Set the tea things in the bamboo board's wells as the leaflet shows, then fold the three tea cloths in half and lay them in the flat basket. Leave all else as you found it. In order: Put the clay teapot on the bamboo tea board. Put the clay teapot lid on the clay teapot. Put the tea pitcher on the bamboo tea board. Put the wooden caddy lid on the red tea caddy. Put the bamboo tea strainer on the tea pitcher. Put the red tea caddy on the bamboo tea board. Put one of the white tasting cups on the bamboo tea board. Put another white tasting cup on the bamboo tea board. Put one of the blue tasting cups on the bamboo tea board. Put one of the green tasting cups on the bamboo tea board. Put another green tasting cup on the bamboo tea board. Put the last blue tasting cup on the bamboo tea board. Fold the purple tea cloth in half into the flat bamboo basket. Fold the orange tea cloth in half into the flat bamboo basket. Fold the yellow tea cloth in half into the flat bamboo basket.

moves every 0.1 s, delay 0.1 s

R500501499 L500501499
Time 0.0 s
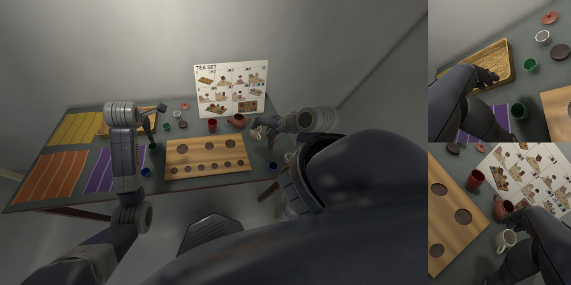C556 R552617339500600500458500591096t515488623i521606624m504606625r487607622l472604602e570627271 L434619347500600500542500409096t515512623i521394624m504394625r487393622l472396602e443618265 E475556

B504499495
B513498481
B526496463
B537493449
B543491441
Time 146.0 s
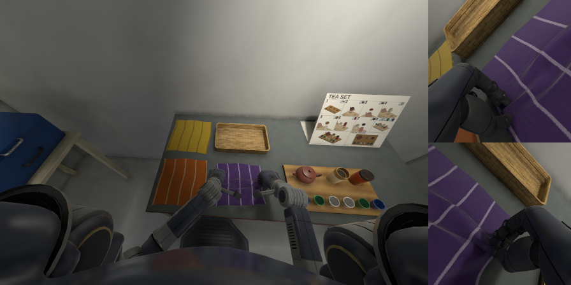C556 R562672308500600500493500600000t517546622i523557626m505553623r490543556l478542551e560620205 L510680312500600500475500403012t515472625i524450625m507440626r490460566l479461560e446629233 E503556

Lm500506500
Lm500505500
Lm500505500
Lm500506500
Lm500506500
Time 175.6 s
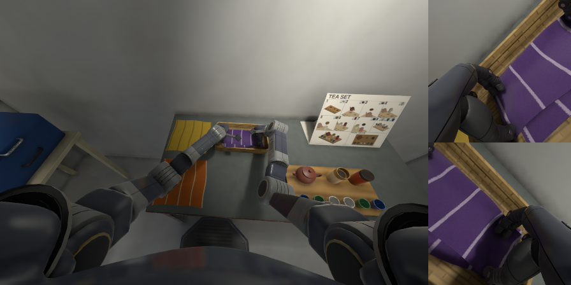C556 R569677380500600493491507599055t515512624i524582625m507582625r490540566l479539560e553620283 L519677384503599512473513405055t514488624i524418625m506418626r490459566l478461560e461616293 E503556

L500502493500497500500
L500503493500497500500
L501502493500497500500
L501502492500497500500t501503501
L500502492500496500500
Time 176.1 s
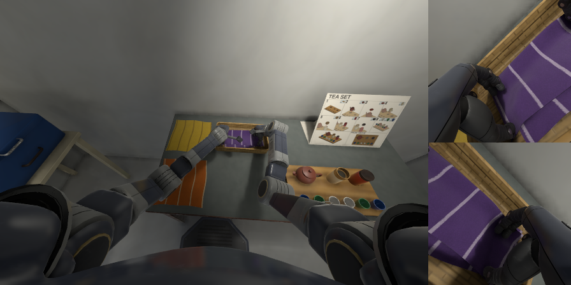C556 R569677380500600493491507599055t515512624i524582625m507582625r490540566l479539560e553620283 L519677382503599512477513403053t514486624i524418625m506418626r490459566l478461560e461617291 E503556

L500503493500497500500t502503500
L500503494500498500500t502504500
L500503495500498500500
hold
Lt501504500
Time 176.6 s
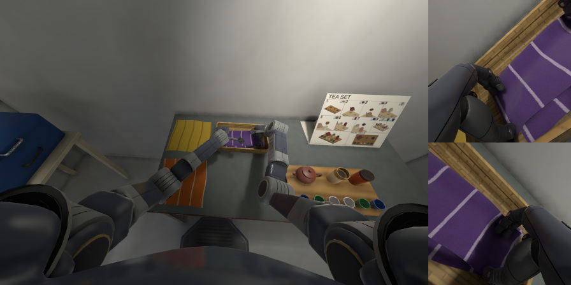C556 R569677380500600493491507599055t515512624i524582625m507582625r490540566l479539560e553620283 L519677379502599512482513402055t515488624i524418625m506418626r490459566l478461560e461619289 E503556

L500503498
Lt501504500
hold
R499499499 L500502498
R499495499 L500497498
R499489499501499500500 L500490499499501500500
R500481499 L500481500498501500500t500499500
R500475499501499500500 L500475501498501500500t499498500
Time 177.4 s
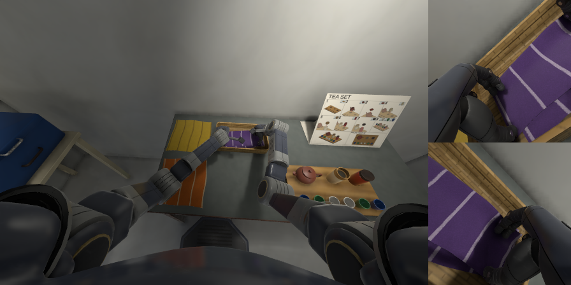C556 R569674380501600494490506599055t515512624i524582625m507582625r490540566l479539560e553620283 L519674379502599511481511402058t516491624i524418625m506418626r490459566l478461560e460619289 E503556

R499472499501499500500e495499502 L499472501498501501500e496495509
R498472498501499500500 L498471500497501501500t499498500
R495473494501499500500 L495473496497501501500t500499500
R491475489502499500500 L490476491497502500500
R483481481 L481481483498502500500
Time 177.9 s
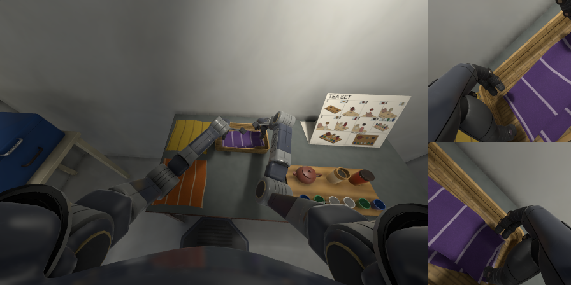C556 R567659378501600496488504599055t515512624i524582625m507582625r490540566l479539560e551621281 L518659378501600506479506402056t515489624i524418625m506418626r490459566l478461560e457618291 E503556

R475487473 L472487476498501501500
R469491468501499500500 L467492470498501501500
R467494465 L465495468498501500500
R467496464 L464496467498501500500
R467497465500500501500 L464496468498501501500
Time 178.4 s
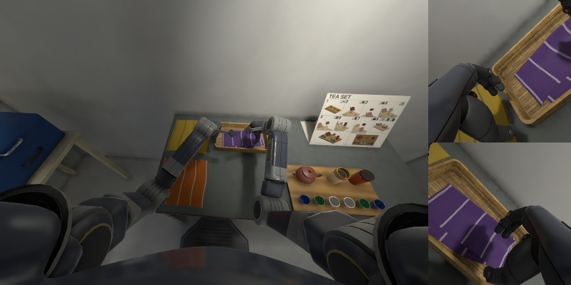C556 R553652363501600499487502599055t515512624i524582625m507582625r490540566l479539560e549628264 L502653364501600503477503403056t515489624i524418625m506418626r490459566l478461560e449626275 E503556

R466497466501499501500 L463497468
R464498466 L462499469499501501500
R463499468 L462500470
R462500469500500500500 L462500471
R461501470 L461502472499500500500
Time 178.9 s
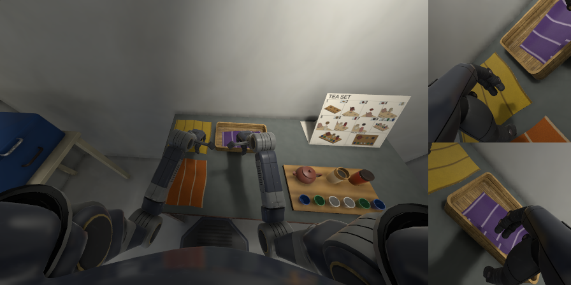C556 R533651345500600500487500599055t515512624i524582625m506582625r490540566l479539560e553631249 L481651347500600501475502403056t515489624i524418625m506418626r490459566l478461560e448631253 E503556

R461502472 L460503472
R460503473 L459503473499500501500
R459504474 L459504474
R459504474 L459504475
R459504474 L459504475
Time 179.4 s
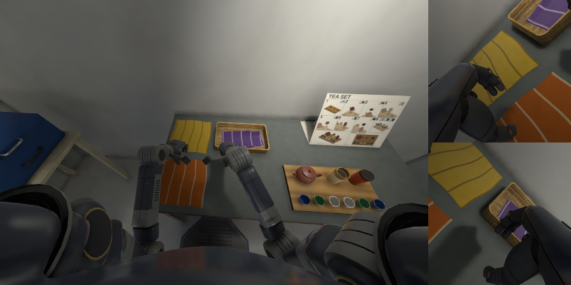C556 R511652330501600500487500599055t515512624i524582625m506582625r490540566l479539560e556631245 L459653333500600501476501403056t515489624i524418625m506418626r490459566l478461560e456630236 E503556

R459504474 L459504474
R460505476 L460506475
R465510479 L466510478
R472516482 L473516483
R482521488 L482522489
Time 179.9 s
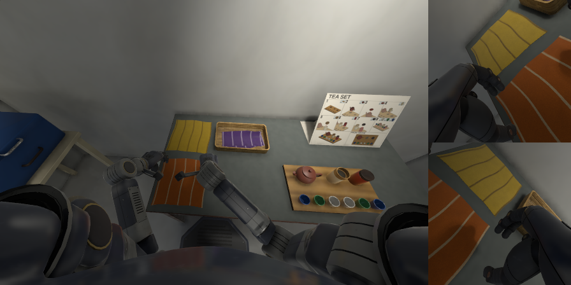C556 R491655317501600500487500599055t515512624i524582625m507582625r490540566l479539560e554631247 L439656320500600501476501403056t515489624i524418625m506418626r490459566l478461560e464628231 E503556

R491524493 L490524494
R497521497 L496520497
R499515499 L500514499
L501507499
hold
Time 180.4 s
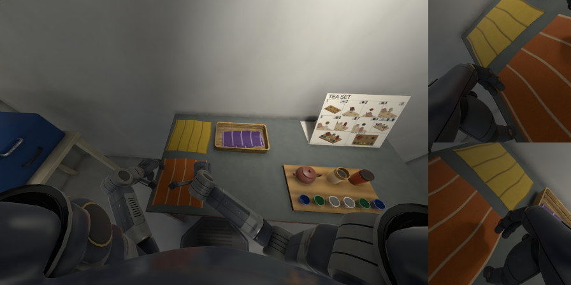C556 R487665315501600500487500599055t515512624i524582625m506582625r490540566l479539560e555631247 L435666318500600500476500403056t515489624i524418625m506418626r490459566l478461560e465627229 E503556

L500501500
L500501500
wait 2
R501507499 L501506500
R501512499 L501511500
R501516500 L501515500
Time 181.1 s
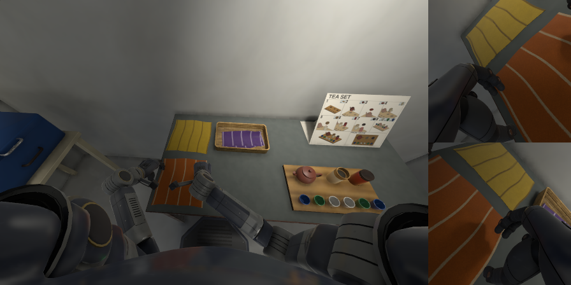C556 R487666315500600500487500599055t515512624i524582625m506582625r490540566l479539560e555631246 L435667318500600500476500403056t515489624i524418625m506418626r490459566l478461560e465627229 E503556

R501519500 L501517501
R502520499 L501519501
R502519499 L501518501
R501515500501500501500 L501515500
R501512500 L501511500500501500500
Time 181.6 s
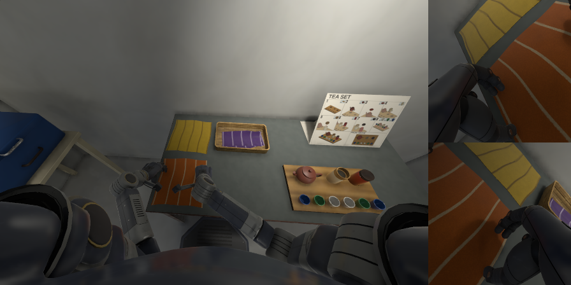C556 R487676315500600500487500599055t515512624i524582625m506582625r490540566l479539560e557631245 L435676318500600500475500403056t515489624i524418625m506418626r490459566l478461560e465627228 E503556

R501508499 L500507500
R500506499 L500505500
R500505499 L500504500
R500504500 L500504499
hold
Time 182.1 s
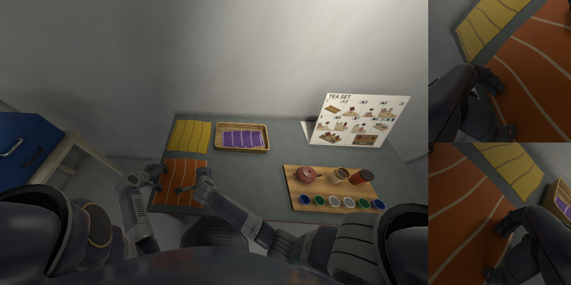C556 R487679315500600500487500599055t515512624i524582625m506582625r490540566l479539560e557631244 L435679319500600500475500403056t515489624i524418625m506418626r490459566l478461560e465627229 E503556

hold
hold
Rt501500500
Lm500501500
hold
R501502500
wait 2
R500501499
Rt500505500i500496500m500496500 L500502500t500496500i500504500m500505500
Rt500505500i500495500 Lt500495500i500505500
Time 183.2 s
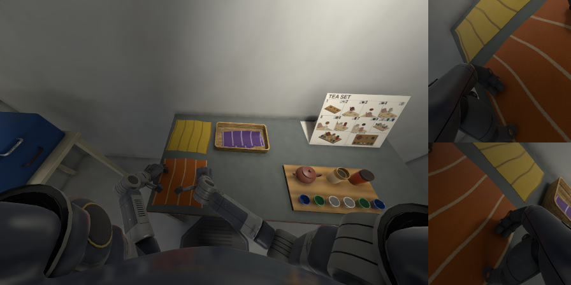C556 R487679315500600500487500599054t515512624i524581625m506581625r490540566l479539560e557631244 L435679319500600500475500403055t515488624i524419625m507418625r490459566l478461560e465627229 E503556

Rt500505500i500495500m500496500 Li500505500m500505500
R500501500t500505500i500495500m500496500 Lt500496500i500505500m500505500
Ri500495500m500496500 L500502499t500496500i500505500m500505500
Rt500504500i500495500m500496500 Lt500496500i500505500m500506500
Rt500504500i500496500m500496500 Lt500496500i500505500
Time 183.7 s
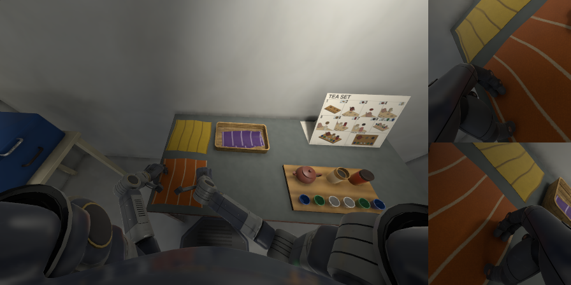C556 R487679315500600500487500599043t515516624i524573625m506574625r490540566l479539560e557631244 L435679319500600500475500403043t515483625i524427625m507422626r490459566l478461560e465627229 E503556

Rt500505500i500496500m500496500 Lt500495500i500505500m500506500
Ri500496500m500496500 Lt500495500i500505500m500506500
Rt500505500i500496500m500496500 Lt500495500i500505500m499506499
Rt500505500i500496500m500496501 Lt500495500i500505500m499507499
Rt500506500i500496500m500496501 Lt500494500i500505500m500501499
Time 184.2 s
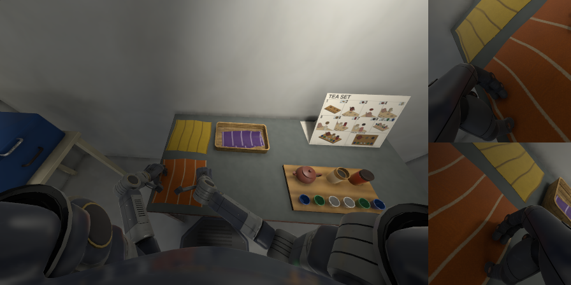C556 R487679315500600500487500599033t515519625i524567625m506568625r490540566l479539560e557631245 L435679319500600500475500403032t515478625i524435625m506428625r490459566l478461560e465627229 E503556

Rt500506500i500496500m500495500 Li500505500
Rt500506500i500496500m500494500 Lt500493499i500505500
Rt500506500i500495500m500494500 Lt500492499i500505500
Rt500507499i500495500m500495500 Lt500497499i500505500
Rt500508499i500495500m500494499 Li500506500
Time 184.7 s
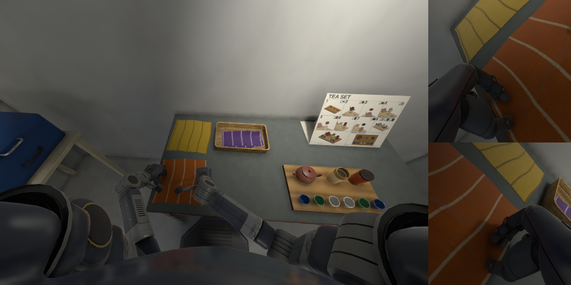C556 R487679315500600500487500599021t515525625i524560625m506561626r490540566l479539560e557631245 L435679319500600500475500403025t515475625i524442626m507427625r490459566l478461560e465627229 E503556

Rt500507499i500495500m500494499 Li500506499
Rt500505500i500495500m500494500 Li500507499
Rt500505500i500495500m500495500 Lt500499500i499507499
Rt500506500i500495500m500495500 Li499506499
Rt500507500i500495500m500494500 Li499507498
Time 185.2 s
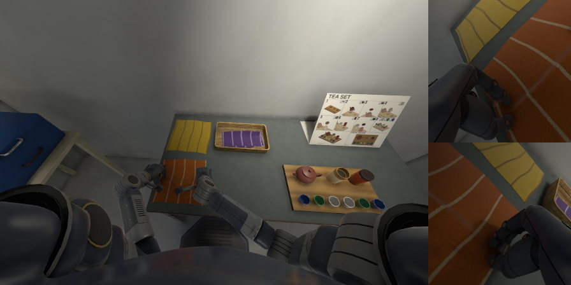C556 R487679315500600500487500599007t515532625i524553626m507553626r490540566l479539560e557631245 L435679319500600500475500403023t515475624i524447626m507427625r490459566l478461560e465627229 E503556

Rt500507500i500494499m500494500 Lt500495499i499504499m500502500l501500499
Rt500509499m500495500 Lt501492498i499502499m499504499r500500497l501500497
Rt500509499
Rt500508500 Lt500494499i499502499r500500497
Rt500508500 Lt500497500m500502500r500500497l501500497
